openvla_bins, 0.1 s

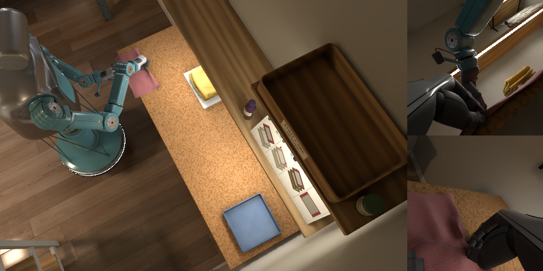R -336 -375 1888, 5 24 97, 55 -81 18, 0, tips 17 43 122, 20 57 125, 4 57 124. L -425 -334 1876, 86 -5 51, -45 37 81, 0, tips 13 -40 125, 20 -51 126, 4 -50 126. Base. Camera 1698, -1 -30 -95

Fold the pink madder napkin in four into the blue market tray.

129 127 126 127 127 128 0 128 128 128 128 128 128 128 128 128 128 127 125 128 127 129 0 128 128 128 128 128 128 128 128 128 128 128 128
